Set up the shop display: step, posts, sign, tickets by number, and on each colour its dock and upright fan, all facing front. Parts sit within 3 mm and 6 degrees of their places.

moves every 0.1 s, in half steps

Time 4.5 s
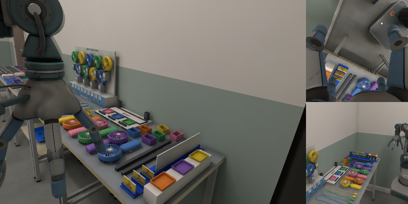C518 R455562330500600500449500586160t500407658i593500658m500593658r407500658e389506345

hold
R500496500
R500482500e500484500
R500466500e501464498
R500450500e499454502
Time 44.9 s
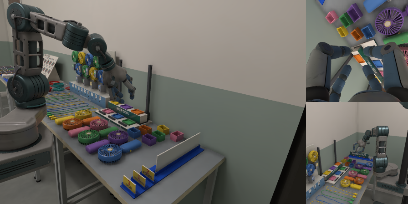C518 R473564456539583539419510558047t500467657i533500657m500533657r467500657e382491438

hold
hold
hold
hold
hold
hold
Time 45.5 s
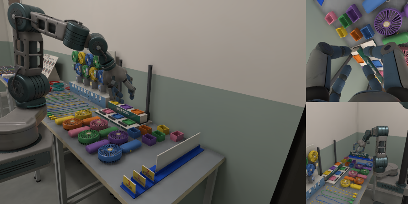C518 R473564456538584539419510558047t500467657i533500657m500533657r467500657e382491438

R502500501500502500500
R507502501500504503500
R512502502502506504500
R516504500502510504500
R520506501502514507500
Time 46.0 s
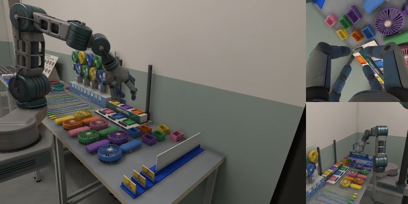C518 R476564456538585537423507563047t500467657i533500657m500533657r467500657e384491438

R524508502502518510500
R531508500502522510500e528498507
R534508500502524510500e532498509
R540510499504528511500e536500504
R543510499505530512500e540502502
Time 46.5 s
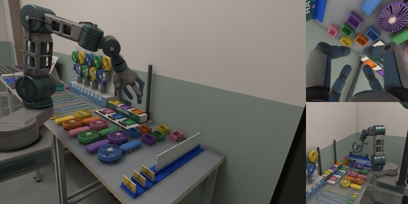C518 R485567456537588532438497579047t500467657i533500657m500533657r467500657e392491439

R545510499505534512500e543502502
R549512497505538512500e546502502
R552512497505540512500e550502500
R555510494505542512500e551502498
R556512492505544512500e555502497
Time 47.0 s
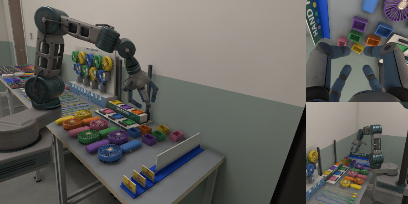C518 R498570455535591523471487595047t500467657i533500657m500533657r467500657e405492439

R556512489505548512500e555504494
R557510488505550512500e556504492
R557510485505552509500e557504491
R557510482506552508500e557502488
R555510481506554508500e557502485
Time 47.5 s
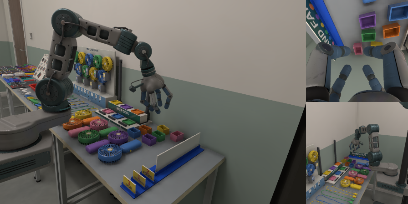C518 R514573450534593511520482596047t500467657i533500657m500533657r467500657e421493437

R552508478506556505500e555504484
R550508477506556505500e552504481
R547504474506556502500e551504480
R544506472507558501500e548504477
R539504472507558501500e543506476
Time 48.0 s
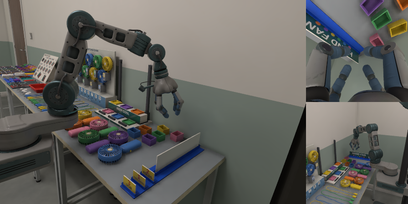C518 R526575443533594499566478571047t500467657i533500657m500533657r467500657e435494431

R533502470507558498500e542506475
R528502469505556497500e537504474
R523502470507556495500e533504473
R520502470507554495500e530506473
R514500470506552492500e525506474
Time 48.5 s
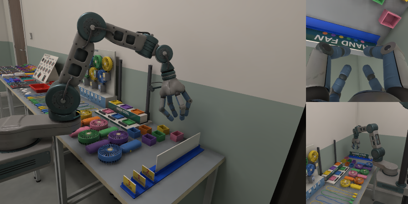C518 R533575434532594487592472528047t500467657i533500657m500533657r467500657e445496424

R510498469506552492500e520506473
R506498471508550491500e516506474
R502498473506548490500e513506475
R498498475505544491500e511506478
R495498475505542491500e508504478
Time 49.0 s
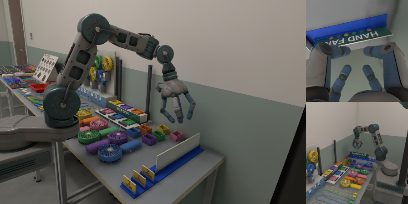C518 R534575426532592478592464484047t500467657i533500657m500533657r467500657e449497418

R492498478506540490500e504504480
R490498478506536490500e501504480
R490498481505534491500e501506483
R489498483504530493500e502506486
R490498484504526493500e497504487
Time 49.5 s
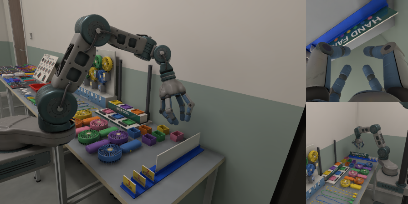C518 R531574421532590472578458454047t500467657i533500657m500533657r467500657e450498413

R490498487504524493500e496504489
R491498489504520493500e498502490
R491498492502516494500e496502492
R492498494501512496500e498502496
R494498495500510497500e500504497
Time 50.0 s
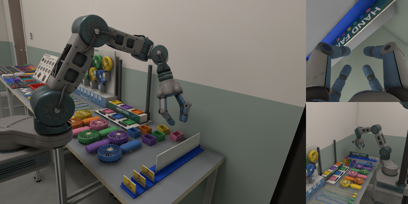C518 R529573418533589469567455442047t500467657i533500657m500533657r467500657e449499410

R497500497501506498500e500502497
R498500499
hold
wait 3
R498500499
hold
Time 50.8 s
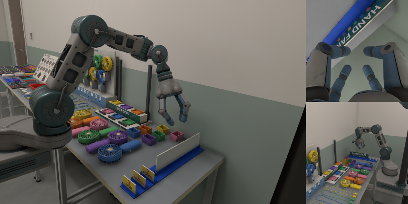C518 R528573418533589469566455440047t500467657i533500657m500533657r467500657e449499410

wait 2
Rt500499501i502500502m500501501r498500501
Rt500487504i516500504m500513504r478500505
Rt500466506i555500502m500535506r450500503
Rt500452501i569500492m500551501r423500486
Rt500456496i570500478m500547496r438500482
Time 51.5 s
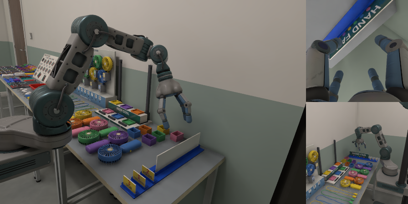C518 R528573418533589469566455440111t500434663i579500661m500564663r421500661e448499410

Rt500473494i545500478r463500483
Ri520500487r484500490
Rt500496499i509500492r490500493
Ri504500496r492500494
R506510502t500510500m500491499r494500495
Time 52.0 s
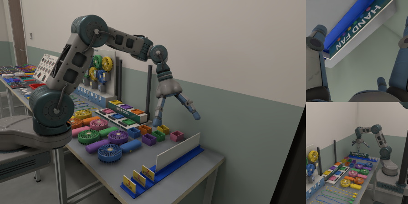C518 R528573418533589469566455440160t500406657i623500639m500593658r379500641e448499410

R519532508500502497500t500512500m500489500
R530558514498504496500t500511500m500489500
R534578518497504495500t500511500m500489500
R530580514t500511500m500489500
R516566508500500497500t500511500m500490500
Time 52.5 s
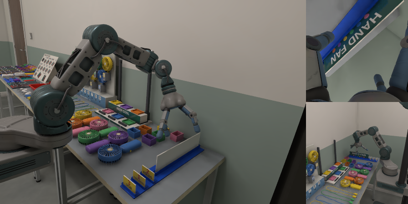C518 R535589421534588466563452439131t500426658i624500638m500576658r376500638e456505415

R506546502t500511500m500490500
R500522500t500511500m500489500
Rt500511500m500490500
Rt500511500m500489500
Rt500511500m500489500
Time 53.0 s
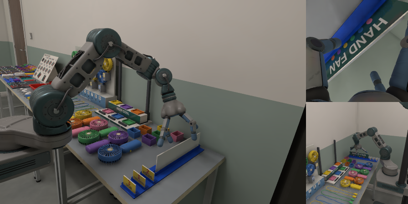C518 R536595421535587466563451439099t500443658i624500638m500561658r376500638e458507416

Rt500512500m500489500
Rt500512499m500488499
Rt500513499m500488499
Rt500513500m500487500
Rt500512500m500488500
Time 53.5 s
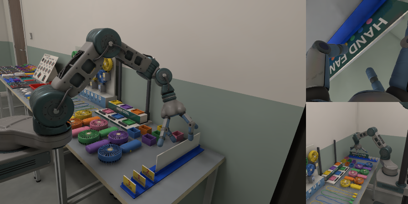C518 R536595421535587466563452439061t500463657i624500638m500543657r376500638e458507416

Rt500512500m500488500
Rt500512500m500488500
Rt500505500m500488500
Rt500505500m500488500
Rt500506498i499500501m500492497r501500500
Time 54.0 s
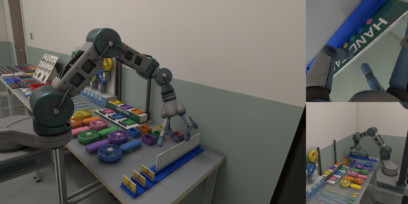C518 R536595421535587466563452439029t500477657i624500638m500525658r376500638e458507416

Rt500501500i501500500m500499500r500500499
Rt500505497i499500501m500491496r501500501
R500516500t500499501i501500500m500502501r499500499
R500536500t500504499i499500501m500494498r501500501
R502544501t500512494i494500505m500482490r505500505
